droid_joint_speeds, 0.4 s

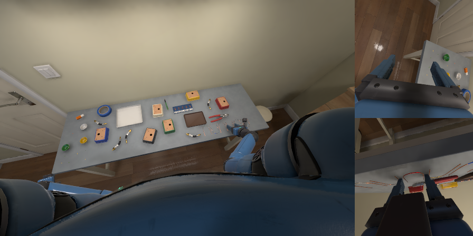R joints 57 7 65 47 -54 101, 442 -527 18, 71 -1 -71, 1 100 0, 56. L joints 70 -6 113 0 -72 -150, 230 629 174, 20 54 -82, 95 9 29, 94. Torso joints 801. Base. Head -11 60. Camera 95 -13 911, 49 -10 -87, -19 -98 0

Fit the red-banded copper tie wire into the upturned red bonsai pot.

[0.00, 0.00, 0.00, 0.01, 0.01, -0.02, 0.47, 0.00, 0.00, 0.00, 0.00, 0.00, 0.00, 0.00, 0.000, 0.000, 0.000, 0.000, 0.00, 0.00]
